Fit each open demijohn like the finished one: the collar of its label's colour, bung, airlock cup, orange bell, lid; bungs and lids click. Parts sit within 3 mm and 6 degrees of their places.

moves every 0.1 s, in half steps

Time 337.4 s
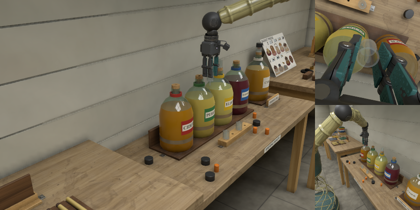C521 R553595605500600500432500427030e668502600

R410440478e428498469
R405448479e420504466
R400460478e414512463
R399472477e412520464
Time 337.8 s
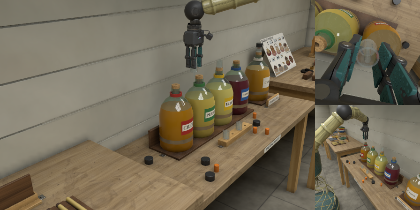C521 R532584600501600500432500427030e650503593

R406488477e416526467
R420502483
R445512490
R468516493
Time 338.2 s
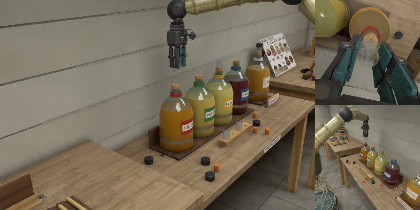C521 R515583596501600500432501427030e634509586

R487510497
hold
hold
hold
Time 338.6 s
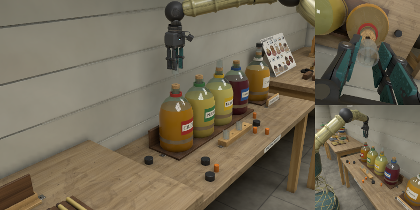C521 R513585596500600500432500427030e632510586

R501520498
R501536498
R498538499
R498528499
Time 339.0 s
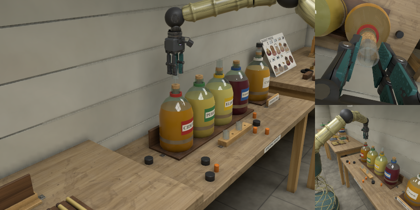C521 R513591596500600500432500427030e631511587

R501524498
R501524498e500512513
R500526500e499514512
R499526502
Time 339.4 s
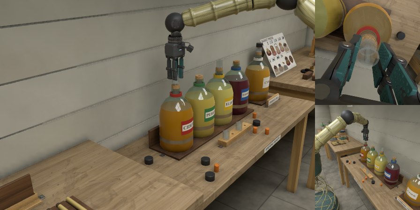C521 R513597596500600500432500427030e631514589

R500516500
hold
hold
R500502500500500500514
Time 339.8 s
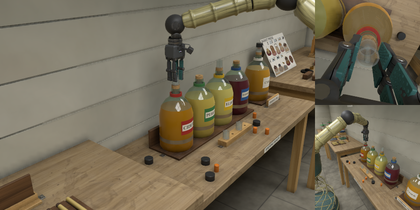C521 R513598596500600500432500427031e631514589

hold
hold
hold
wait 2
R498480499
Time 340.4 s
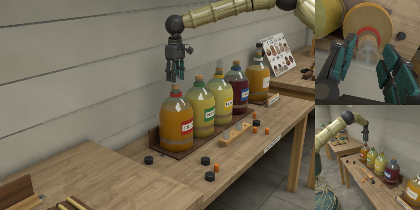C521 R513598596500600500432500427045e631514589

R501460498
R510450500
R523452500
R550460504e553470514
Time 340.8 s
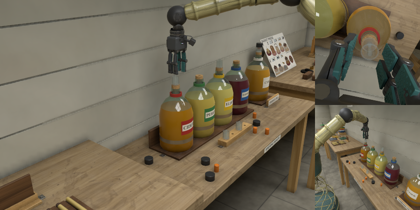C521 R517588596500600501432500427045e634510587

R579472506500500500503
R596500507
R599528506
R589554506498500499500e573494537
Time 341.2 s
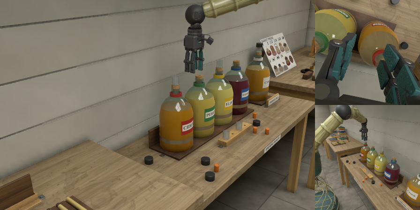C521 R537590597499600501432500427048e652502593

R579570509e562506538
R573578507e549508531
R569582503e540510526
R562586502e530514526
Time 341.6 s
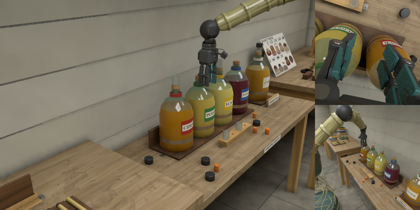C521 R553608598500600500432500427048e663504600

R556590503e523518526
R552592505e517522524
R549594505e510524523
R546596503e506526522
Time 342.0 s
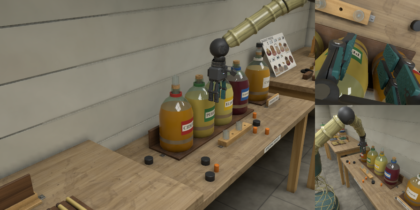C521 R564628600500600500432500427048e667508605

R543596503e501526521
R543600503e494530521
R539596502e488530519
R533588500e485530516
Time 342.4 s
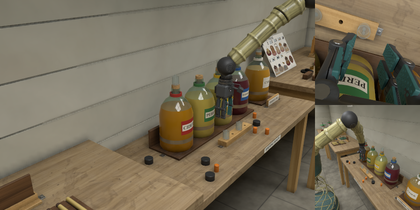C521 R573649600500600500432500427048e666515610

R524574501e485528513
R517554501
R510534500
R503514500
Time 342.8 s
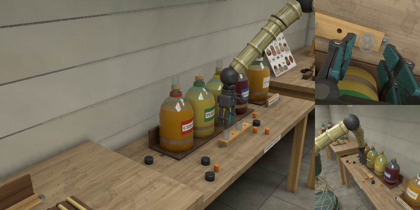C521 R576660600500600500432500427048e663519612

hold
hold
R501520498
R501538498
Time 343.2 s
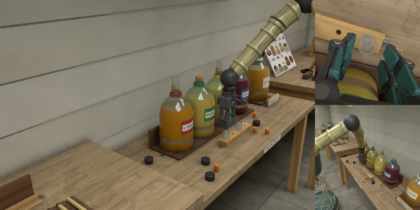C521 R577663600500600500432500427048e662520612

R500544500e481524508
R500538500e484524508
R501534498e483520505
R500528497
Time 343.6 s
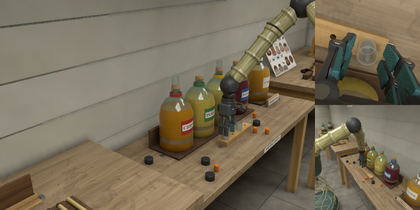C521 R577671600500600500432500427048e658525613

R498516499
hold
hold
R500498500500500500480
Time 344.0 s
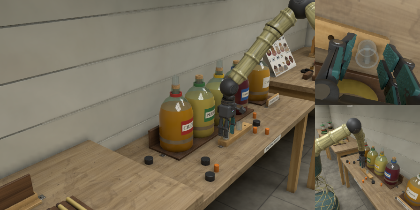C521 R577673600500600500432500427047e657526613

hold
hold
hold
hold
R500500500500500500496
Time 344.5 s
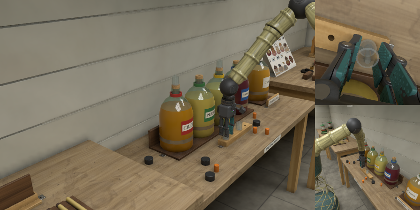C521 R576672600500600500432500427030e657526613

hold
hold
R501482498
R501462498
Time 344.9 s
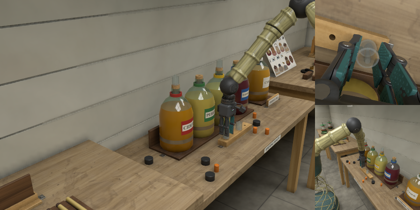C521 R577670600500600500432500427030e658525613

R500446500e527474495
R500438500e534472496
R495420503e539466492
R492400507e544460489
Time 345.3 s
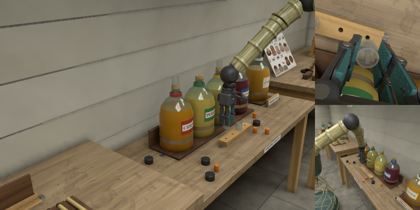C521 R576655601500600500432500427030e665518611

R490390510e545460487
R486390512e541462486
R482392516e535468487
R478392518e530470485
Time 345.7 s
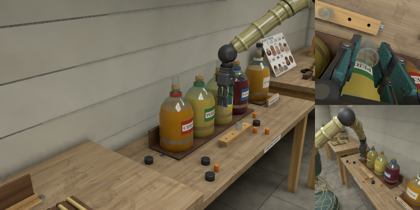C521 R573631604500600500432500427030e674510609

R476390521e522474484
R473394525e517478485
R469396529e508480486
R467400533e498484486
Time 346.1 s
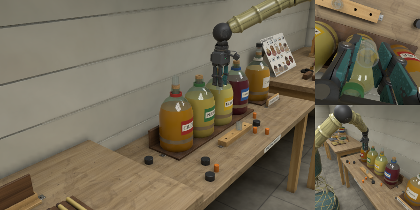C521 R567607610500600500432500427030e678505605

R459400536e488486486
R455406541e480492487
R450414547e466498488
R444428555e455504490
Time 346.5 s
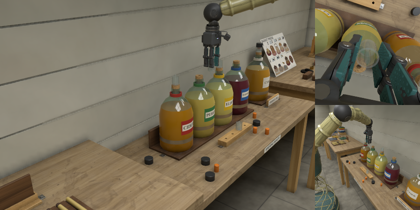C521 R557587620500600499432500427030e674503603

R440452557e445514495
R444480552e443524501
R459506539
R474518523
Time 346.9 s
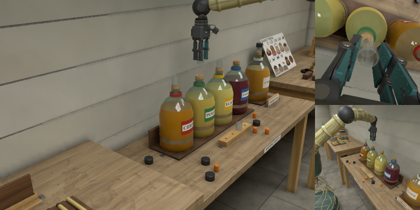C521 R546584629500600499432500427030e663507602

R490514510
hold
hold
hold
